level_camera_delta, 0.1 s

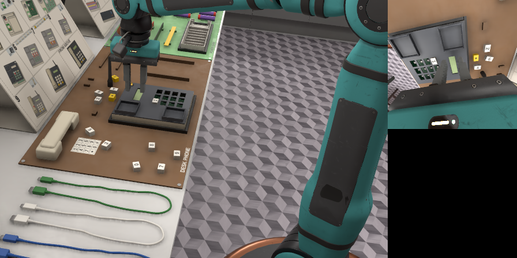R -100 572 998, 1 100 0, -100 1 9, 26. Camera 635, 5 57 82, 100 -8 0

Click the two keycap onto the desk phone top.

R488499502500458501500
